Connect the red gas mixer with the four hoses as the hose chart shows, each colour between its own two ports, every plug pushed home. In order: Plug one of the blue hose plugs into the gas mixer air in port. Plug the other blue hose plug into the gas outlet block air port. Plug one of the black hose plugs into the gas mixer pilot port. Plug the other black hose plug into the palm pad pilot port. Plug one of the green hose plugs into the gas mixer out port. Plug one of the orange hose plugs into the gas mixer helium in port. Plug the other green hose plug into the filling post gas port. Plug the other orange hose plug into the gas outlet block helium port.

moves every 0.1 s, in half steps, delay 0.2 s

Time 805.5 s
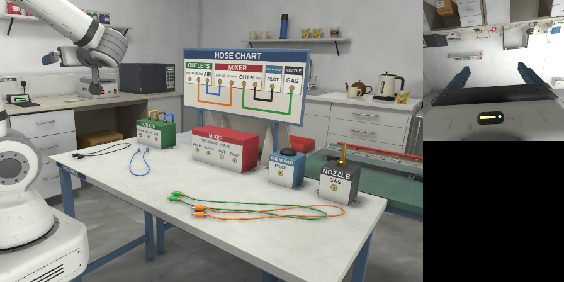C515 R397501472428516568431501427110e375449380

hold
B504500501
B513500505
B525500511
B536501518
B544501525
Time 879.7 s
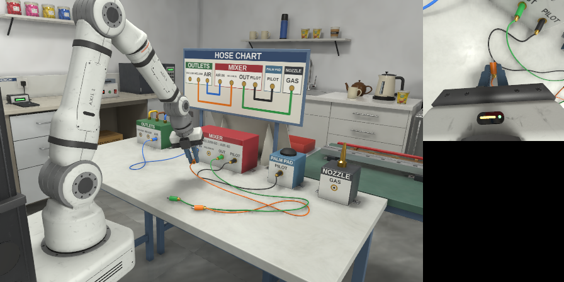C515 R483590524525593527596481479014e430472450

R493506580511550517500
R504512574509538514500
R514518564508526509500
R521520550504514505500
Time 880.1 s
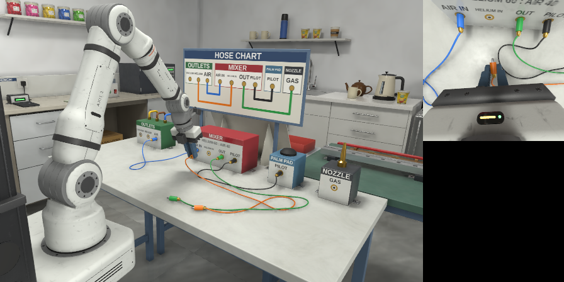C515 R481591541523594526583495445014e433476461

R521518535501506502500
R514510520
R509506508
hold
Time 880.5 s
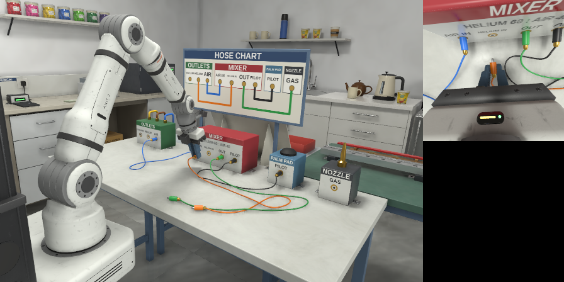C515 R485595550522594526578499438014e437481470

hold
hold
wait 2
R503500503
R505498506
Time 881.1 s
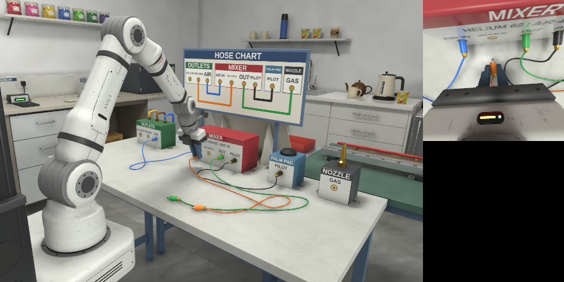C515 R486595551522594527578499438014e438482471

R515498516
R523498522501502502500
R527500527
R524500527
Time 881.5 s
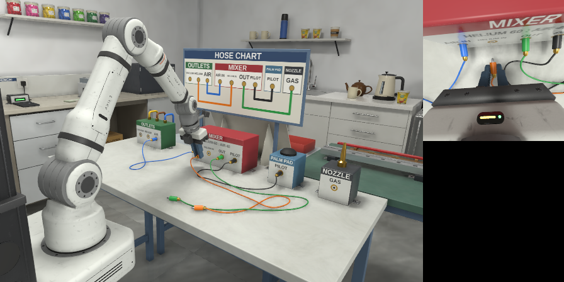C515 R488595553522594527578499438014e439483472

R521500522
R517500517
R514498517
R513500515
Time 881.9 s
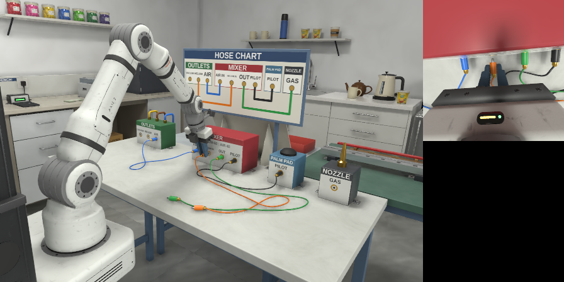C515 R493595558522594527578500437014e442486476

R515500519
R515500519
R515500519
R514500517
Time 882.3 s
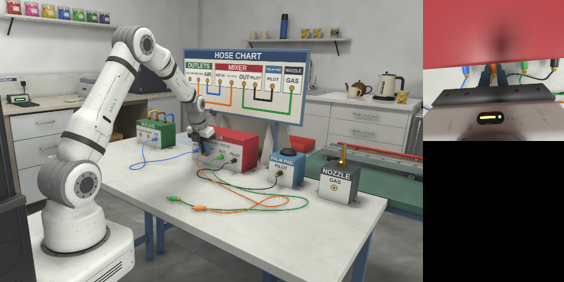C515 R494595560521594525578500437014e443488478

hold
R510500512
R508500509
R504500505
R500500500
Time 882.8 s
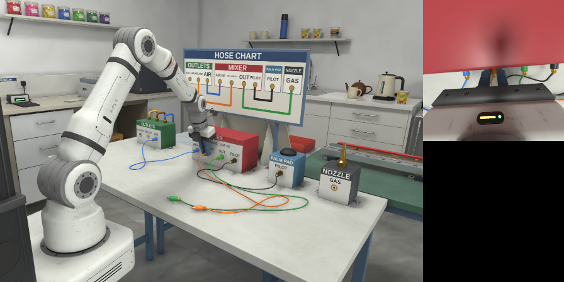C515 R494595561521595525578500437014e444489479

R497500497
hold
hold
hold
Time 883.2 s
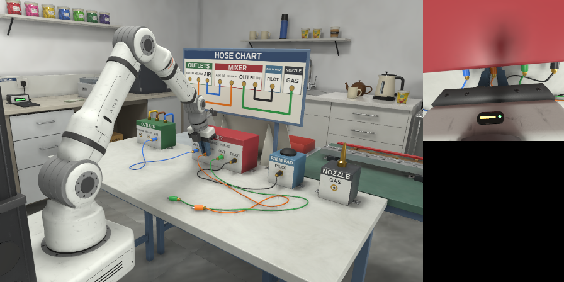C515 R494595561522594527578500437014e443488478

R497500497500500500516
hold
R497498497
hold
hold
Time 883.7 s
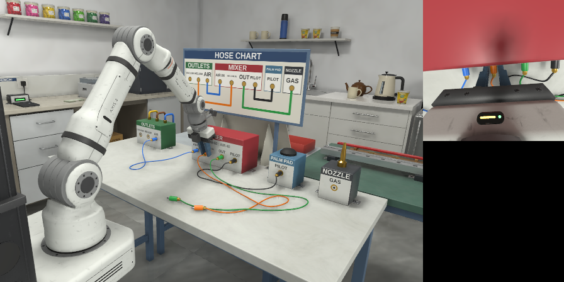C515 R494595560522594527578500437025e443488478

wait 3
R499498498
R499494498
R495482494
R494470489499498498500
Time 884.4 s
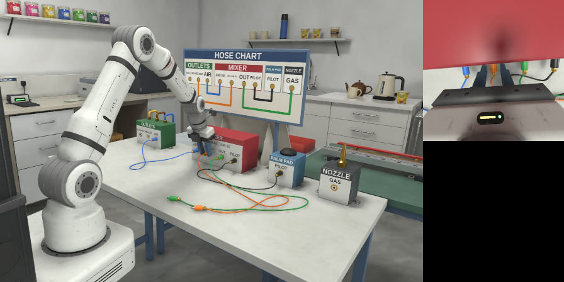C515 R494595560522594527578500437030e443487477

R489458478497492497500
R486456467496486495500
R486466452495474494500
R488480438493464488500
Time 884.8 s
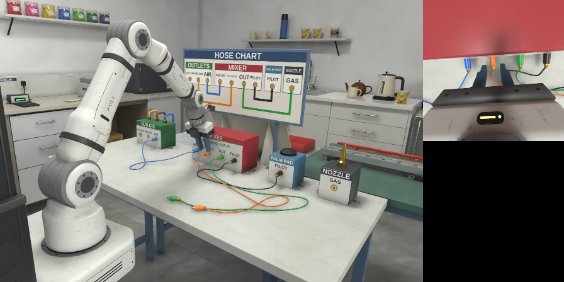C515 R492588557522594527580498440030e441485474

R490492428490454485500
R488498422489448483500
R489502421489446483500
R489502421489446480500
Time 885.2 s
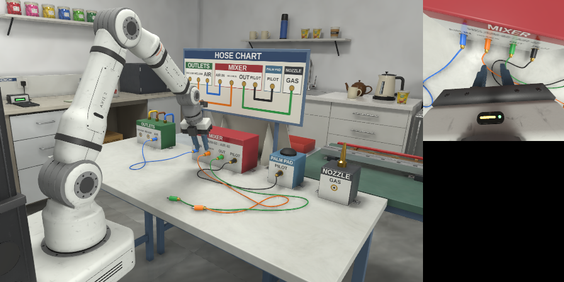C515 R490584544523593528592488464030e436478464

R488502419489446480500
R488502419488446482500
R489504421486446486500
R488504422484446490500
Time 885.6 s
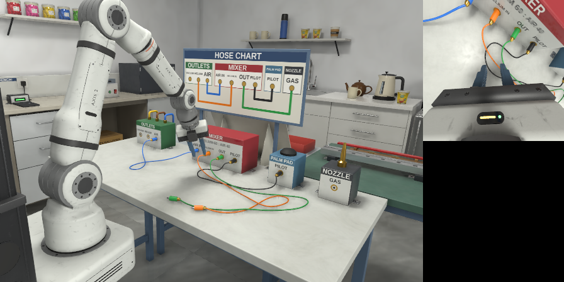C515 R487585528524592530597474502030e432473452

R485504422483446498500
R483504423481446505500
R485504425480446511500
R483504426481444515500
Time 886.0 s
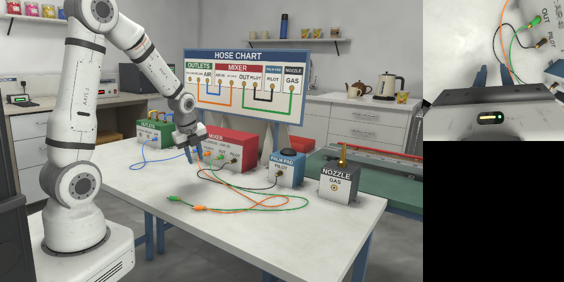C515 R485586512517594528587472540030e428471443

R482504424487444519500
R482504424488444520500
R482502424491446520500
R483502426492446522500
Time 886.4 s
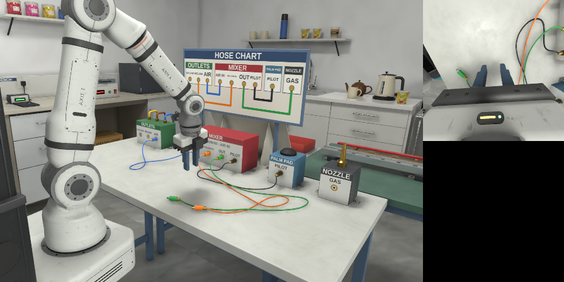C515 R481587496497598521567486573030e427470439

R482504427495446522500
R481510433496450521500
R481520446498460517500
R481530461500472513500
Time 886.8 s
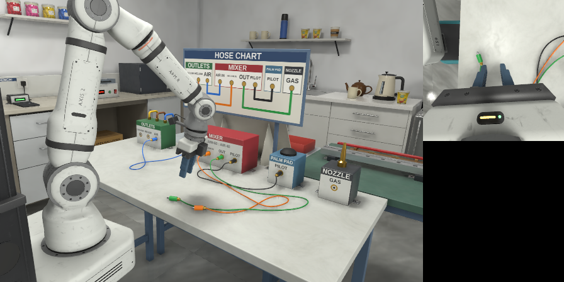C515 R478587481477596512537497593030e430470437

R484534480499482508500
R487532490
R493522498
R494512499500500500500
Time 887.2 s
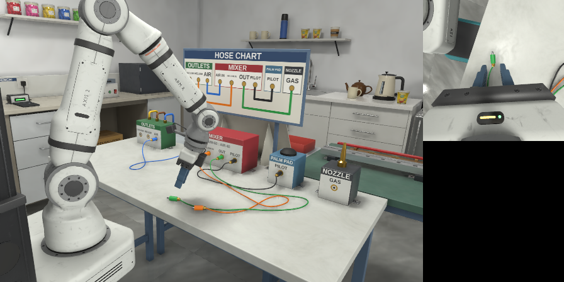C515 R474593475467594507520500598030e436472439

R498504501
hold
hold
hold
hold
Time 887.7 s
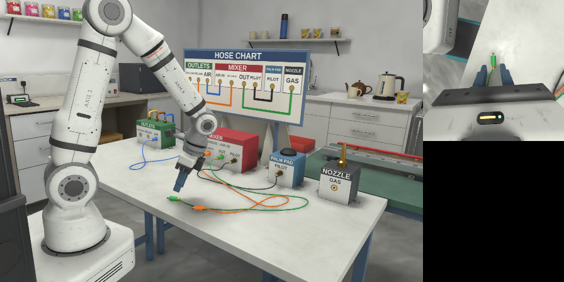C515 R473595475467594506519500598030e437472440

R500502500
R497506500
R493516501500502500500
R490524500500504500500
R488532502500504500500
R487534503501504502500
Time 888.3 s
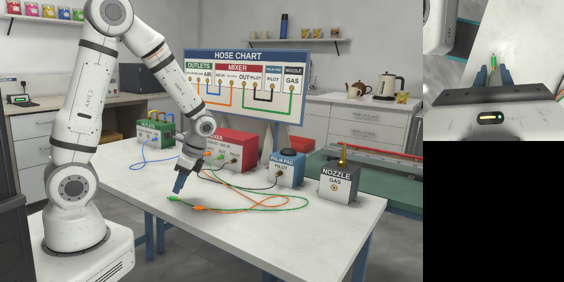C515 R472598475467594507520500598030e438472440

R488530505
R493524504
R494514499
R497508500
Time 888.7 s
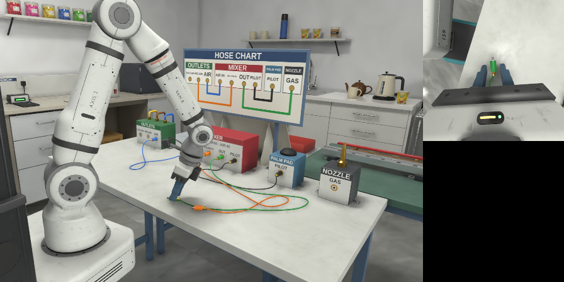C515 R470604475466594508522500597030e442474443

hold
hold
R500500500500500500470
hold
hold
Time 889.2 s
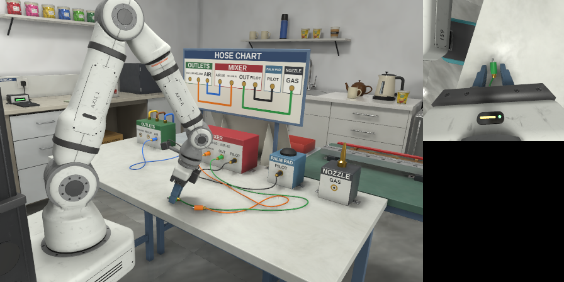C515 R469605475466594508522500597030e443474444

hold
hold
hold
hold
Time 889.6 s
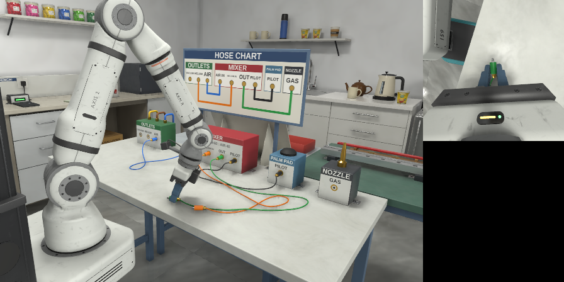C515 R469606475466594508522500597014e443474444

hold
R500496500
R500492500
R504480499499502498500
R512468498499506498500
R530456496496516495500
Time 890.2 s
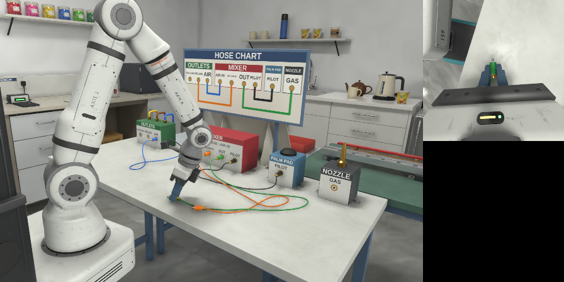C515 R469604475466594508522500597013e442474443

R551450492493526495500
R576452489492538491500
R595460487491548486500
R602474486492552481500
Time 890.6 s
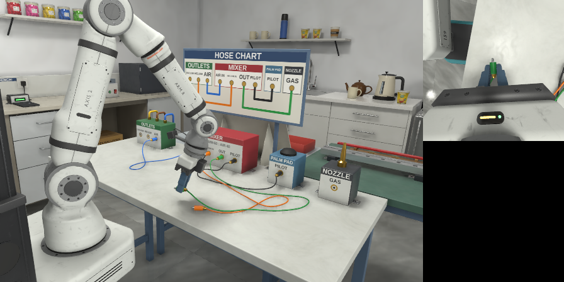C515 R477596474471595509535502594013e438472440

R604486485493552475500
R602494486494552471500
R602498486496552470500
R601500487499550467500
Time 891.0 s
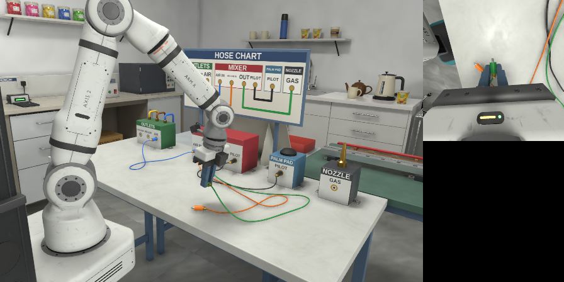C515 R497591471488599512566499575013e439472437

R601500487503550466500
R601498487507550468500
R599498486510550468500
R599498486514550473500
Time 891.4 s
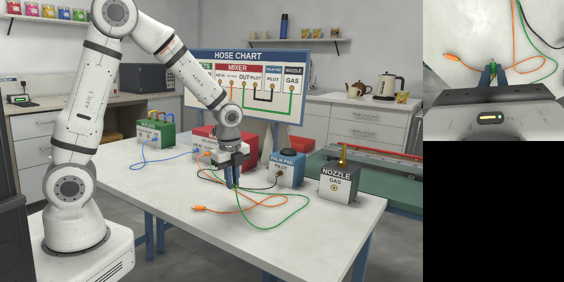C515 R518590469514598512586482547013e442473437

R601498487518550480500
R601500487521550494500
R601502487524550504500
R599500486526550513500
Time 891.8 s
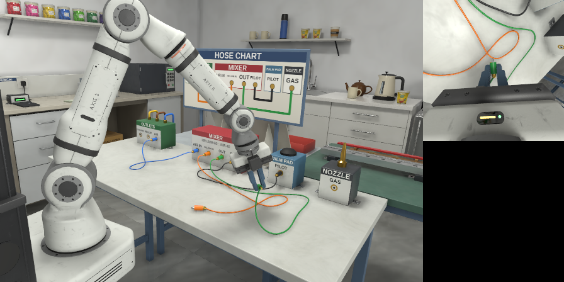C515 R538590466534593514593465512013e449475437

R599500486527548517500
R599500489526548520500
R598500490525548521500
R596502491525546521500
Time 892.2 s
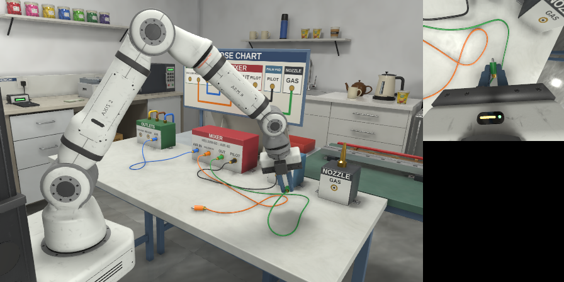C515 R559590463530593519593475473013e463482437

R590506496521542519500
R577512509514532514500
R563518523510520510500
R546520527507510505500
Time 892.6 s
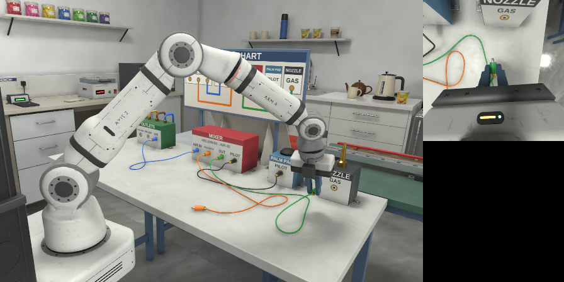C515 R578591462523594525582495443013e480494436

R530518524
R517510517500502500500
R508504509
R503502503
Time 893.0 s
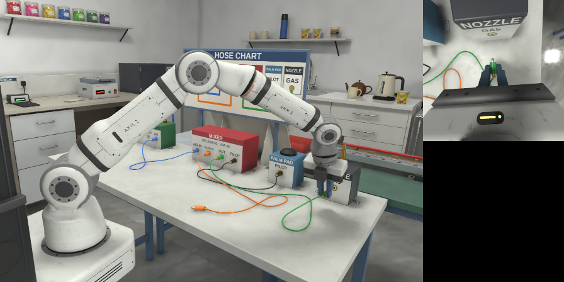C515 R586595467522594527578500438013e489503438

hold
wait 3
R501500502
R507500505
R515500516
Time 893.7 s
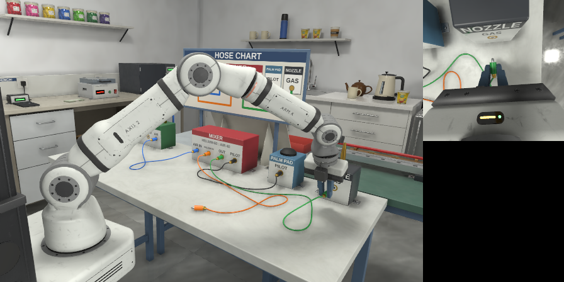C515 R587595468522594527578500437013e490504439

R525498524
R528500528499500498500
R527500527
R519500523
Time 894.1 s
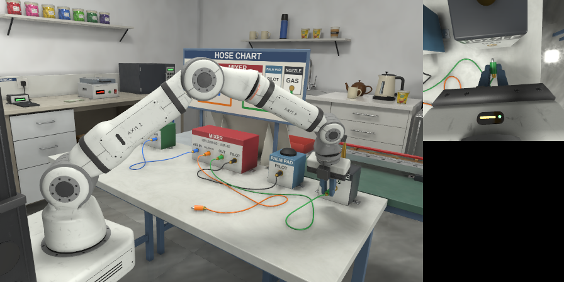C515 R591595472522594527578500437014e492507440

R515498519502500499500
R513498515
R513500515
R515500519
